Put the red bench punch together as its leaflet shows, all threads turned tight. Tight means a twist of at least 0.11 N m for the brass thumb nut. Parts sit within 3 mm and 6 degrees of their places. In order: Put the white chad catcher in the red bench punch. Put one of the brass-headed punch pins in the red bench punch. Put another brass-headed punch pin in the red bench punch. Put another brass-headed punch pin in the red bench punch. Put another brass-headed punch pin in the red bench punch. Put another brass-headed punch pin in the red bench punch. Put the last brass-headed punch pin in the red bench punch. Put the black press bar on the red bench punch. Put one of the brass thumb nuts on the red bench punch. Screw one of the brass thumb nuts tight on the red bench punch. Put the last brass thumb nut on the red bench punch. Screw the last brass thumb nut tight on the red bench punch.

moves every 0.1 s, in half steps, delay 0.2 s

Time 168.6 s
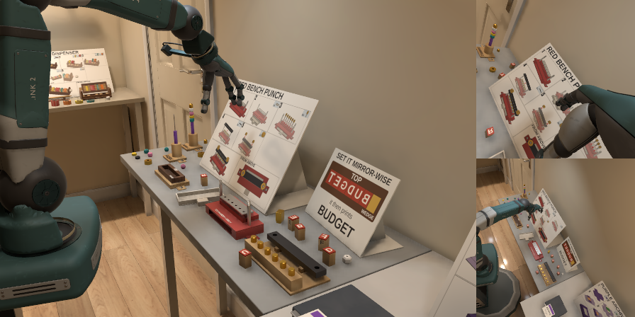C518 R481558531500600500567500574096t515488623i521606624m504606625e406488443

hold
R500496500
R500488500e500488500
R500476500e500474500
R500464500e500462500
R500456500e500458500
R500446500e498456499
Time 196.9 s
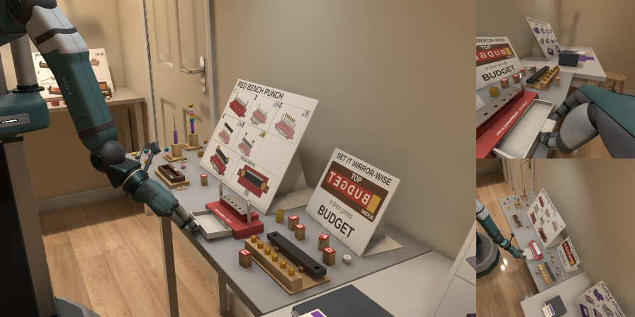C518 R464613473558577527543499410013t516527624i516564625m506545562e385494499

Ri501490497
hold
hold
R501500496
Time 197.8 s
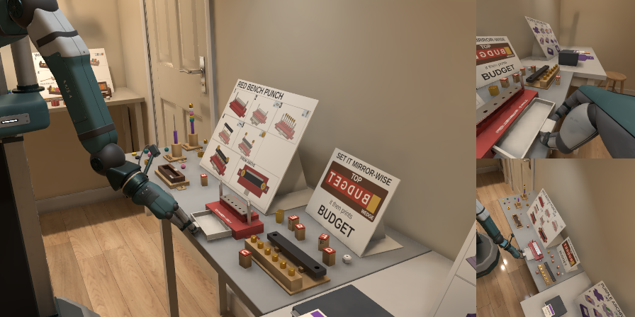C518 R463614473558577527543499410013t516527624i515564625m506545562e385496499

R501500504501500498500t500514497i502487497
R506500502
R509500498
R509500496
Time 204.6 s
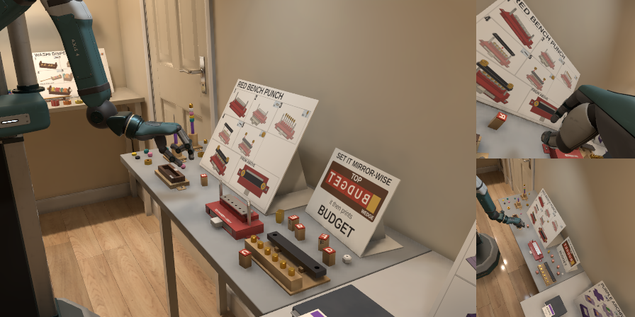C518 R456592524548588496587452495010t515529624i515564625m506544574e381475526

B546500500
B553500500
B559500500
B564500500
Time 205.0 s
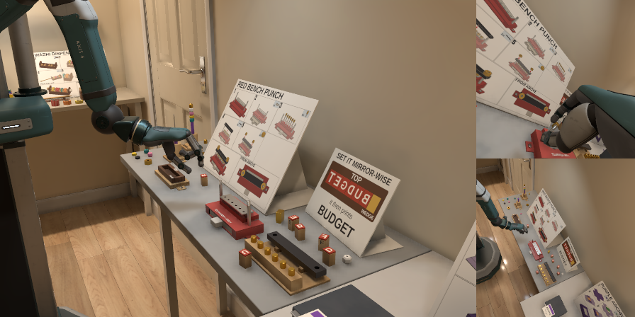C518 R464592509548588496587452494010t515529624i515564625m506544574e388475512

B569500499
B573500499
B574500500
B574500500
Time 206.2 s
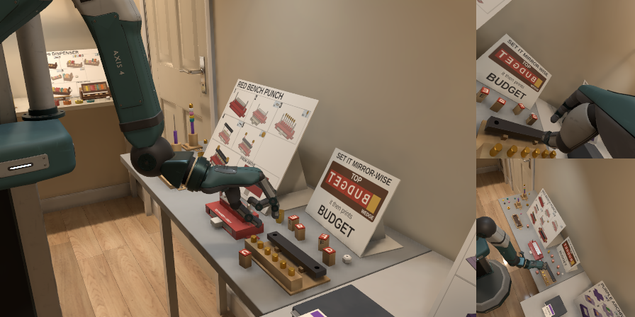C518 R505592434548588496587452494010t515529624i515564625m506544574e428475438

B533500499
B525500500
B515500500
B507500500
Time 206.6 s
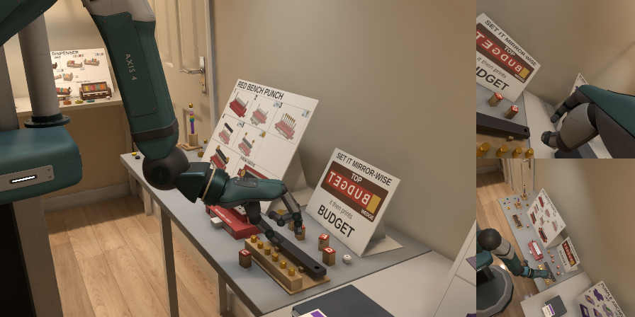C518 R512592420548588497587452494010t515529624i515564625m506544574e437475423

hold
hold
hold
R500502500501500504500
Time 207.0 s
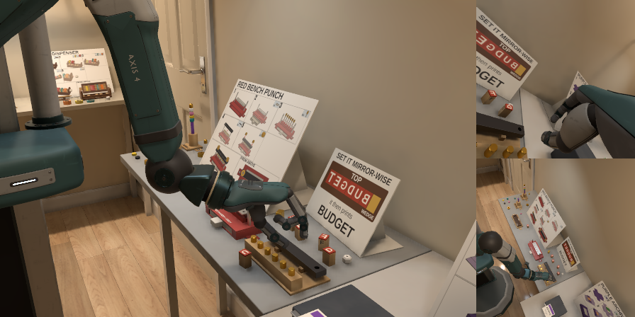C518 R513592418548588496587452494010t515529624i515564625m506544574e439475419

R499506502501500511500
R501508502501500519500
R504512501501500525500
R504516501502500532500
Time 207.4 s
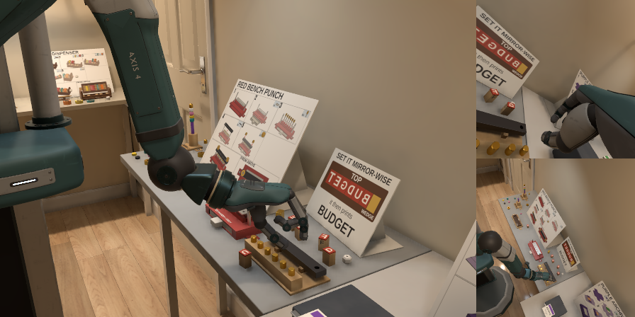C518 R513593418544590497590456494010t515529624i515564625m506544574e438474419

R504516501503500534500
R503516503503500534500
R503518503502500532500
R503518503502500532500
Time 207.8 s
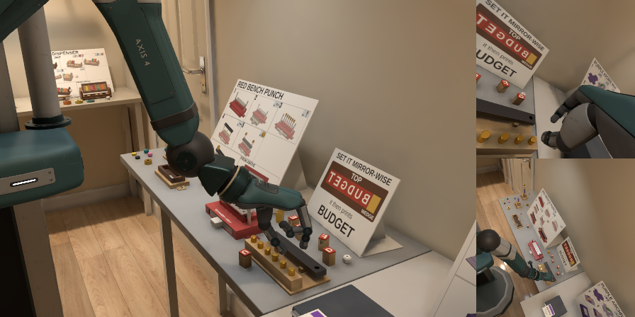C518 R513596418523597499597477494010t515529624i515564625m506544574e437472419

R502520501503500528500
R502524501501500519500
R502528501
R500520500
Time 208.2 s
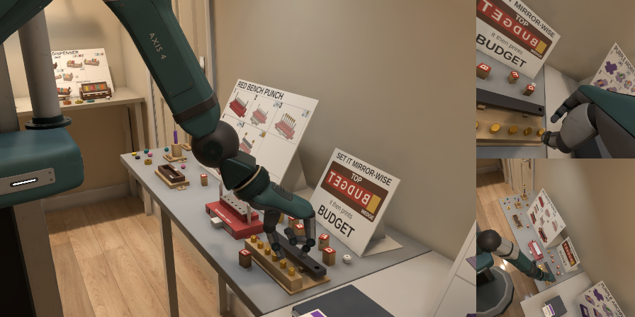C518 R513601419502600500600498494010t515529624i515564625m506544574e437473420

R500508500500500500500
hold
hold
R500508500
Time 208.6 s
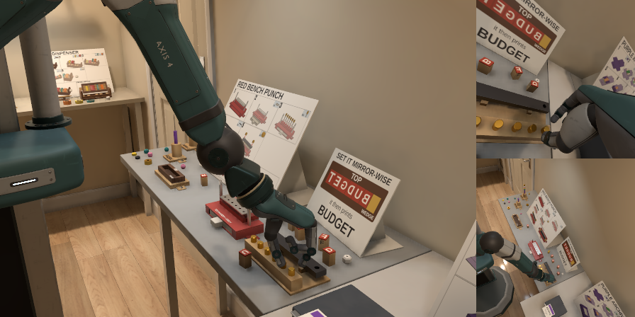C518 R513604419500600500600500494010t515529624i515564625m506544574e440476420

R500516500
R501518498
R501516498
R500508500500500500500
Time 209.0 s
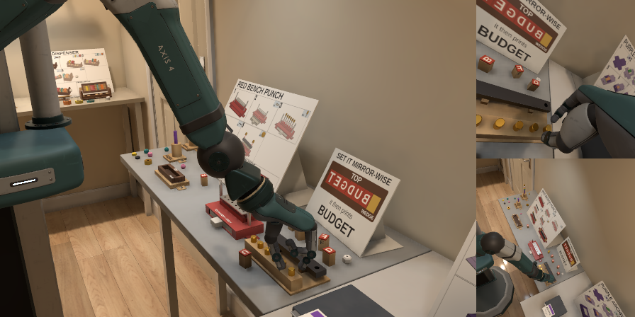C518 R513606419500600500600500494010t515529624i515564625m506544574e440477419

hold
hold
Rt500505500i501495500
hold
Ri501495500
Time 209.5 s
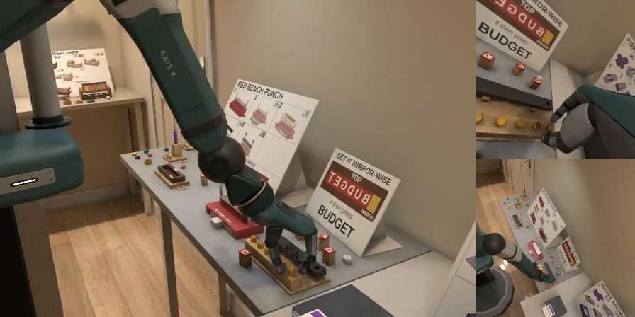C518 R513608419500600500600500494010t515529624i515564625m506544574e442478419

Rt499504500i500495500
Rt499504500i500495500
Ri500495500
Rt501502499i501496499
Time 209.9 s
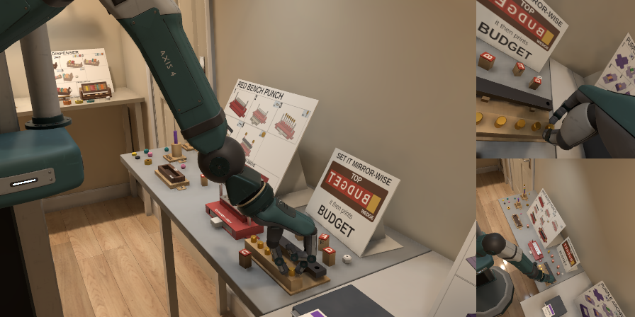C518 R514608419500600500600500494003t515533624i516559626m506543574e442478419

Rt501506498i501493497m500500497
R498502499t502510496i502490495
Ri501491496m500500497
Rt501511497i501490497m500500497
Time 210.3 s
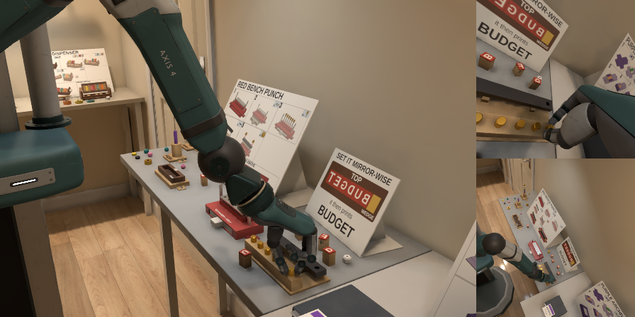C518 R514608419500600500600500494001t515534624i516557626m506544574e442478419

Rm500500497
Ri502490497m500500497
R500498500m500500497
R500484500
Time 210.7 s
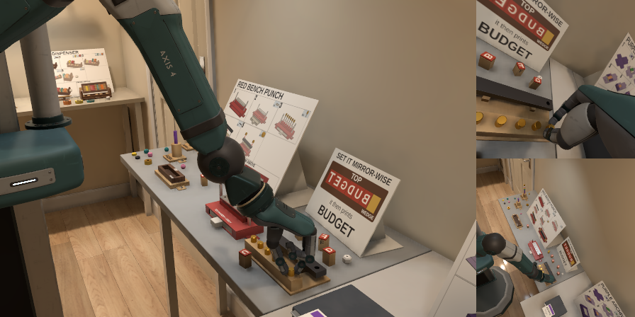C518 R513608419500600500600500494000t515535624i516557625m506544570e442478419

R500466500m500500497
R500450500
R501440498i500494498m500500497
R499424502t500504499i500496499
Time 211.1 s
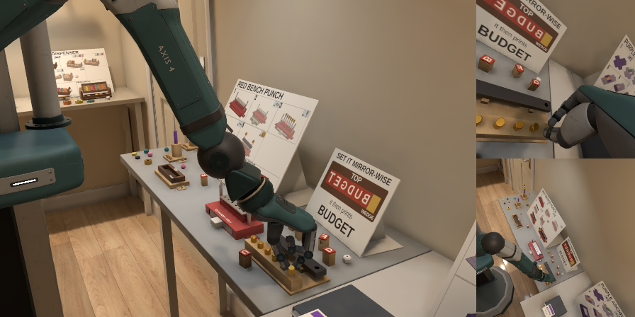C518 R513605419500600500600500494000t516538623i517552624m507544567e440476420

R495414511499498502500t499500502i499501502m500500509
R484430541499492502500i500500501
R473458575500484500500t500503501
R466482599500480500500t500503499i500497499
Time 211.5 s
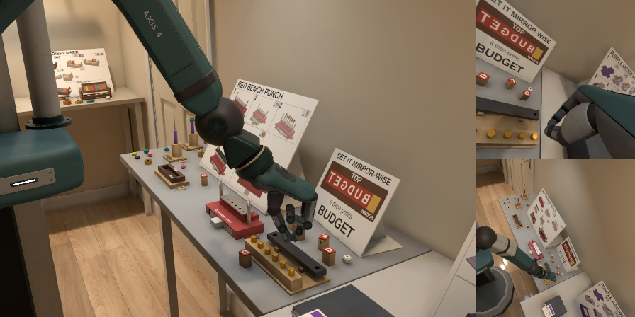C518 R513590420500600500600500494000t515539624i517552625m507543566e432466420

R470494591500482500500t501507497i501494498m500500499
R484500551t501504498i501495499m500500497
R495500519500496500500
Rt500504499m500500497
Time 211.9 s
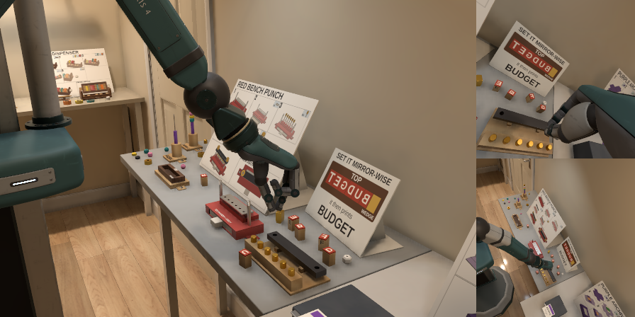C518 R507584436500600500600500506000t515540625i517552625m507544574e426461427

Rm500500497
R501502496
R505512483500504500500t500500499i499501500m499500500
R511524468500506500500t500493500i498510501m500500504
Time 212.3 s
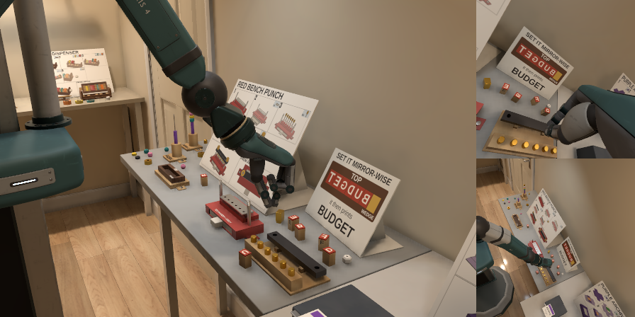C518 R506584438500600500600500508000t515540624i517551625m507544570e426461428

R518542449500512500500t500489500i498514501m500500505
R523556434500514500500i499512499m500500504
R527562427500516500500i499507499
R523560432500514500500t500498500
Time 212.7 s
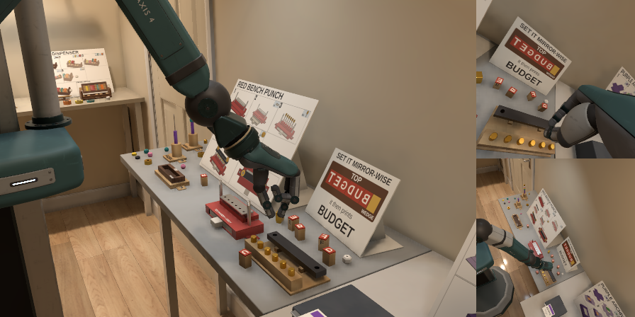C518 R509589432500600500600500504001t515535624i516558626m506544572e430464426

R513550454
R505538476500504500500
R500520492
hold
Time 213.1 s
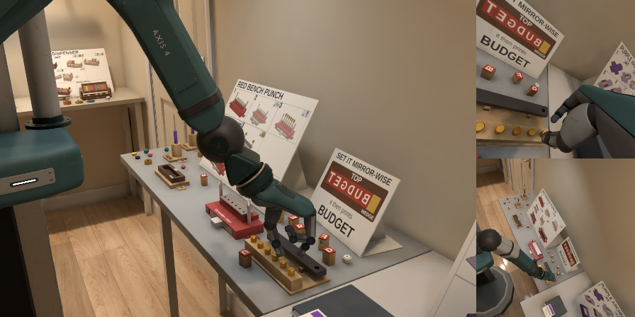C518 R513601420500600500600500495010t515529624i515564625m506544574e438473420

R501500498
hold
R501502498
R499508498
R499516498501500498500
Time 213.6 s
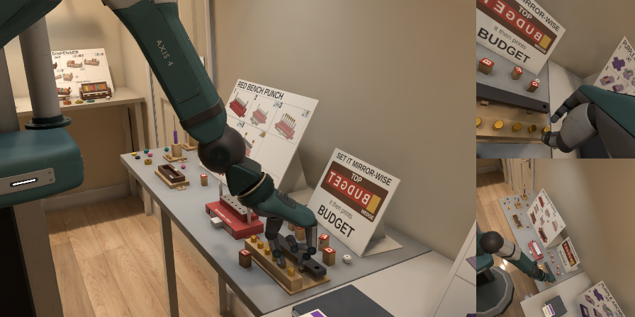C518 R513604419500600500600500494010t515529624i515564625m506544574e440475420

R500520500
R500518500
hold
hold
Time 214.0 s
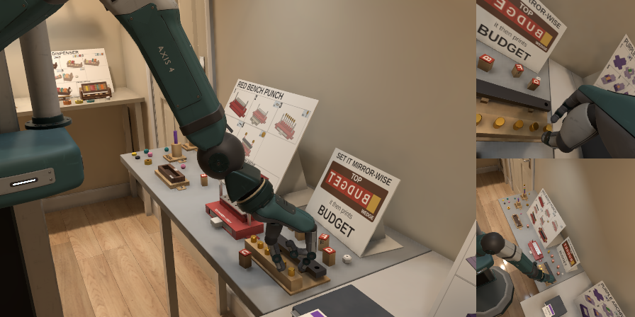C518 R513607419500600500600500494010t515529624i515564625m506544574e441477419

R500500500t500502500i500499500
Rt500506500i500496500
hold
Rt500505500i500496500
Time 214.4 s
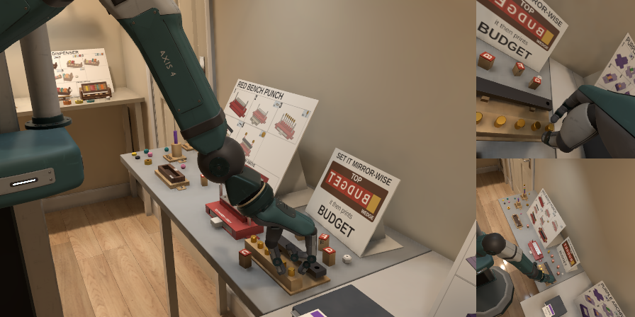C518 R514608419500600500600500494009t515529624i515564625m506544574e442478419

Rt500505500i500495500
Rt500500499
Ri500497500
Rt501505499i501497499
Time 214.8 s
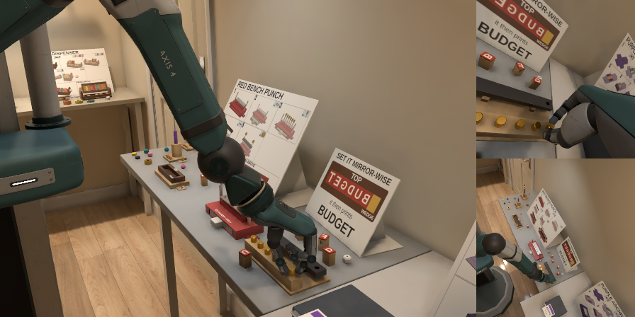C518 R513608419500600500600500494002t515534625i516559626m506544574e442478419

Rt501510498i501494498m500500497
Rt501507499i501497499
Ri500496499m500500497
Rm500500497
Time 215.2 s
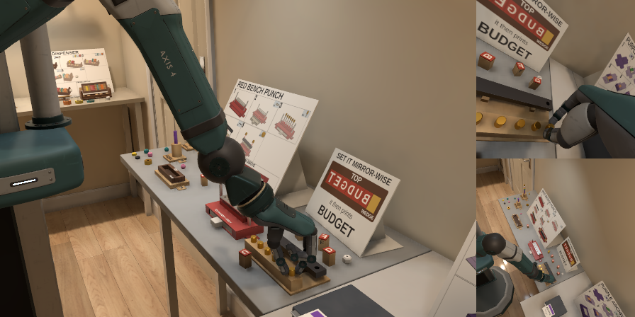C518 R514608419500600500600500494001t515535624i516558626m506544573e442478419

Rm500500497
Ri501495498m500500497
R500490500
R500474500
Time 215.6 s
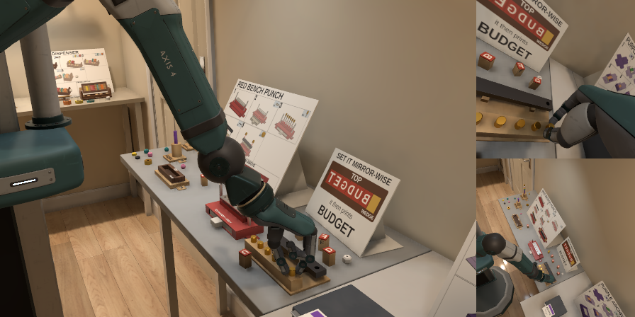C518 R514608419500600500600500494001t515535624i516558626m506544569e442478419

R498456499
R498444499
R498430501
R499416504
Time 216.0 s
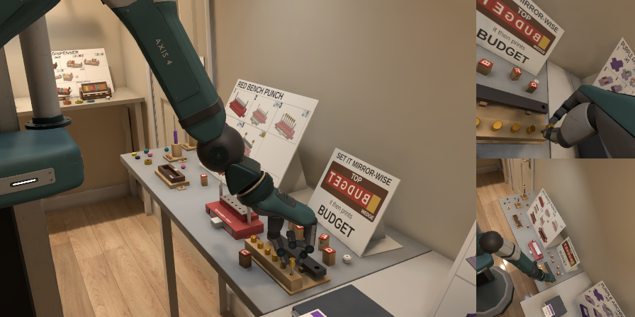C518 R513602419500600500600500494001t515535624i516558625m506544568e439475420

R490422528500494500500
R478446562500486500500
R468472591499480502500t500505499m500500499
R465490602499478502500
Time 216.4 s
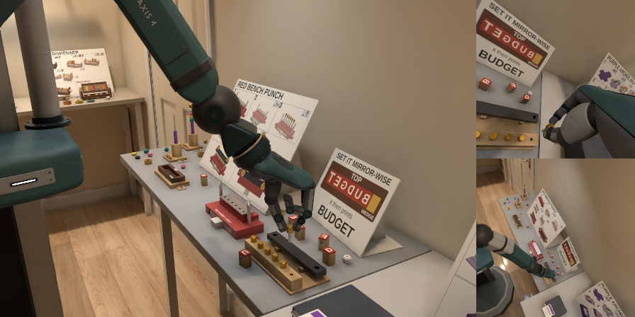C518 R512586422501600500600499496001t515535624i516558625m506544568e430465421

R462500606500478500500
R461500610502478501500t500506498i501495498m500500499
R462500612502478501500t501507498i501494498m500500498
R462500612500476500500t501508498i501493498
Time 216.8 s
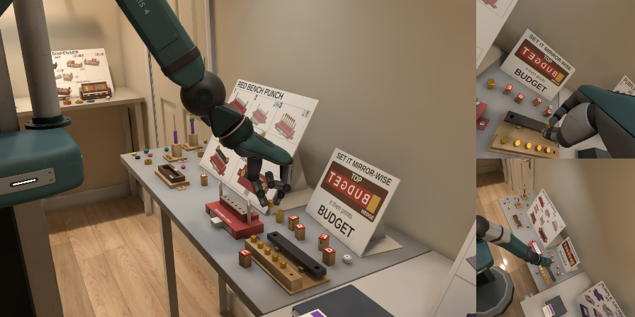C518 R505584442501600500599499512001t515535625i516558625m506544567e425461429

R463500610500476500500t501509497i501491497m500500497
R461502610500476500500t500510497i501490497m500501498
R467520588502480501500t501510497m500501498
R479546559502488501500
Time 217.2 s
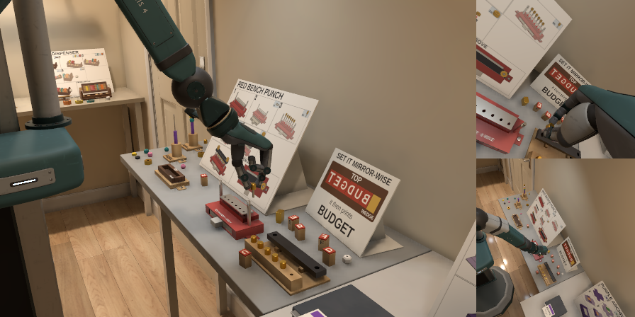C518 R497584464501600500596500529000t515536624i516558625m506544564e422460437

R489558530
R496550513t501509497
R498528506t500505498i501494498
R498512501t500504499i501495499m500499501
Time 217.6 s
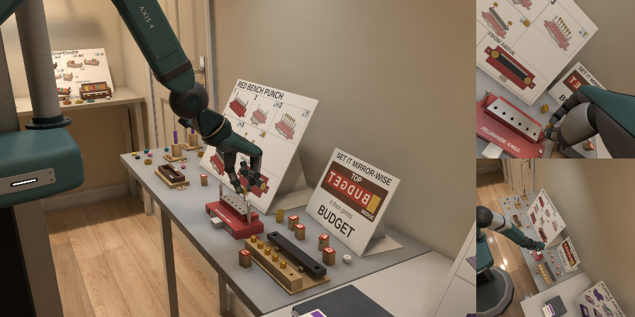C518 R494593474500600500593500536000t515536624i516558625m506545563e425464444

Rm500499502
Ri501496499m500499503
hold
R500502500
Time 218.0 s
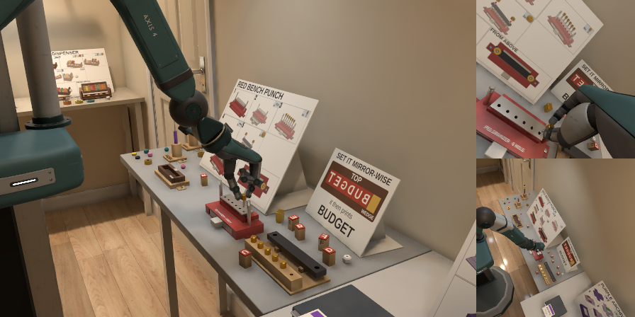C518 R493596475500600500593500536001t515535625i516558626m506544564e428466445

R501508498498498501500
R501512498
R501512498500500500500
R500510500
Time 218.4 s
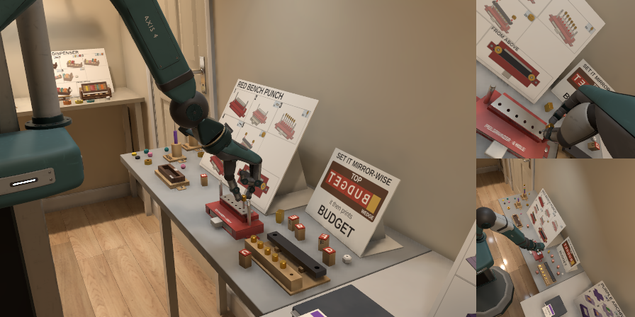C518 R493597475500600499593500536001t515536625i516559626m506544566e428467446

R500510500
R500508500
hold
hold
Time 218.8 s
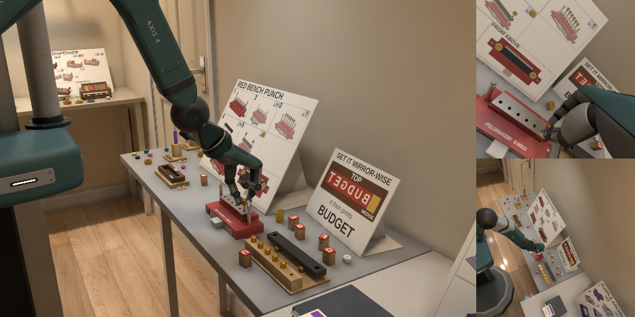C518 R494599475500600500593500536001t515536625i516559626m506544566e430468446

R500502500
R500508500
R500514500
R500516500
R498514499t501503499i500496499
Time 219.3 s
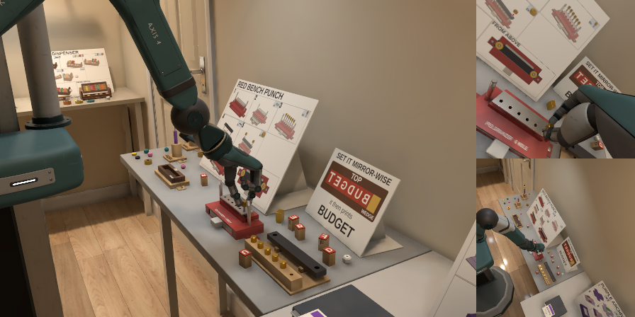C518 R494600475500600500593500536001t515536625i516559626m506544566e430469446

R498508499t500501500i500499500
Rt500499500i500501500
R500500500t500497500i500503500
Rt500495500i500505500
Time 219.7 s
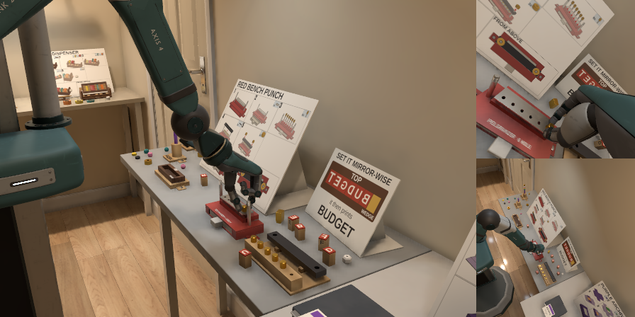C518 R493603475500600500593500536001t515535625i516559626m506544566e432471447

Rt500494500i499506500m500499503
Rt500496500i499504500m500498504
Rm500499504
Rm500499503
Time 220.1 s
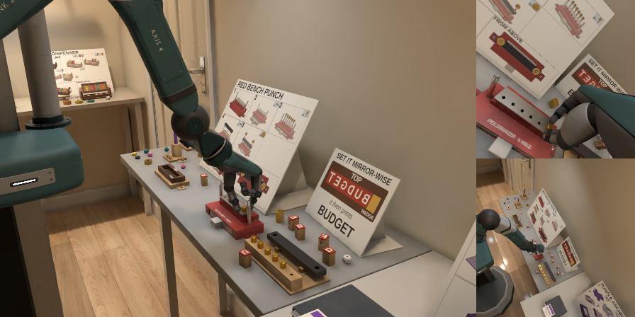C518 R494603475500600500593500536008t515531625i516563626m506544567e432471447

Rm500500502
R501498498i500499500m500500502
R501484498m500500502
R501468496m500501502
R505450483500504500500
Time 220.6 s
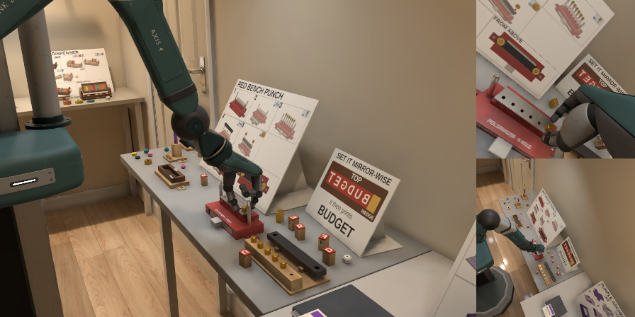C518 R494603475500600500593500536010t515529625i515565626m506542572e432471447

R510440463500508500500m500501501
R520444437500514500500
R529458417500518500500
R533478403499522502500
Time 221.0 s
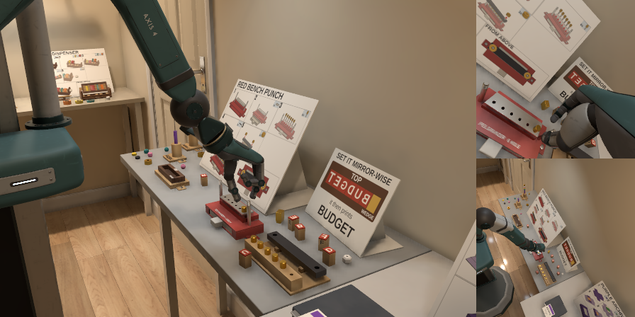C518 R495594471500600500594500533010t515529625i515565626m507543574e427465443

R535494398499522502500
R535498396500522500500
R535502396500522500500
R533514397500522500500
